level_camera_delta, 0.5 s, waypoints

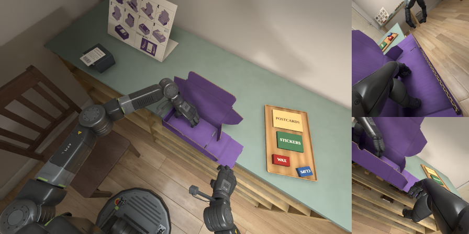R 214 759 63, 3 97 23, 57 -21 80, 43, tips 14 18 125, 21 76 125, 4 75 125, -12 76 121, -27 78 109. L 85 784 327, 2 100 0, -87 1 50, 77, tips 15 -1 124, 21 -93 125, 4 -93 126, -13 -94 122, -28 -94 108. Base. Camera 1602, 5 91 40, 100 -5 0

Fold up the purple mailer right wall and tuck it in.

R481512548498501501501t500500500i500501500m500501500r500500500l500500500 L498514499500501503502t498497500i500500500m499491501r500500500l500499499 B500500500
